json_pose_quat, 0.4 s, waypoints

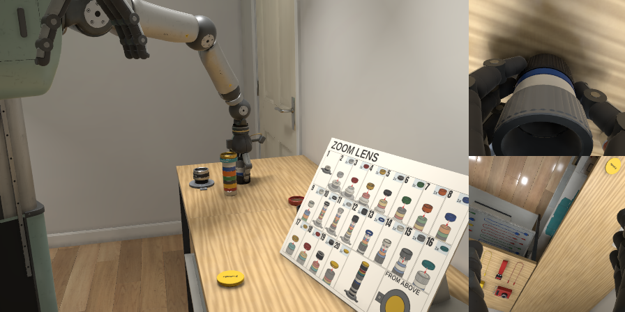R 515 45 1348, 0 0 -100, 0 100 0, 126, tips 0 -75 145, 23 74 147, 0 74 147, -23 74 147. L -45 798 880, -1 0 -100, 96 -30 -1, 52, tips 0 33 145, 23 -28 146, 0 -36 147, -23 -28 146. Base. Camera 1231 -270 1363, -75 61 -24, 64 77 -5
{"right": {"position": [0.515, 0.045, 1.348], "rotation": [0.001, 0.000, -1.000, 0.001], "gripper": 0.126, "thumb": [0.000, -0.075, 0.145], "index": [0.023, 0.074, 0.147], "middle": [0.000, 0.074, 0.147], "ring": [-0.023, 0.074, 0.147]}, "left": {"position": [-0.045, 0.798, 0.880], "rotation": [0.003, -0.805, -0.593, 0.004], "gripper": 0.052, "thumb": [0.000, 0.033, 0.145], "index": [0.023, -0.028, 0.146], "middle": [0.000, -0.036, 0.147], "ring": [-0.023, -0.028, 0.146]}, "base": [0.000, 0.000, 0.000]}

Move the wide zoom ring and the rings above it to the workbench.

{"right": {"rotation": [0.000, 0.000, -1.000, 0.000]}, "left": {"gripper": 0.045, "thumb": [0.000, 0.034, 0.145], "index": [0.023, -0.027, 0.146], "middle": [0.000, -0.035, 0.147], "ring": [-0.023, -0.027, 0.146]}}
